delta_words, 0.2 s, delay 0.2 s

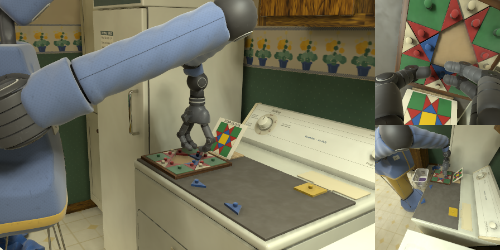R 40 465 1407, 1 100 0, -75 1 66, 24, tips 0 -24 159, 15 22 160, -15 23 160. Base. Camera 523, 0 25 97, 100 -1 0

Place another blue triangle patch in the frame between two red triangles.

R right 2 up 6 near 91 cw 14 close 1t500500500i500500500m500500500 B500500500
